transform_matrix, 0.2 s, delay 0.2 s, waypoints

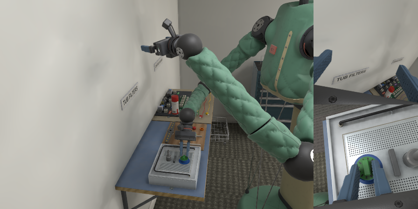R 659 43 91, 24 55 -80, 92 -40 0, 22. L 782 117 697, 38 -92 -7, -91 -39 13, 110. Camera 935 1117 884, -12 -90 -41, -98 17 -7
right matrix: 0.322 0.915 0.242 0.659 0.732 -0.403 0.549 0.043 0.600 0.000 -0.800 0.091; gripper: 0.022
left matrix: 0.152 -0.911 0.384 0.782 -0.012 -0.390 -0.921 0.117 0.988 0.135 -0.070 0.697; gripper: 0.110

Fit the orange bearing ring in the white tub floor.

right matrix: 0.313 0.921 0.232 0.644 0.736 -0.389 0.553 0.014 0.600 -0.002 -0.800 0.106
left matrix: 0.150 -0.911 0.385 0.782 -0.014 -0.391 -0.920 0.117 0.989 0.133 -0.071 0.698
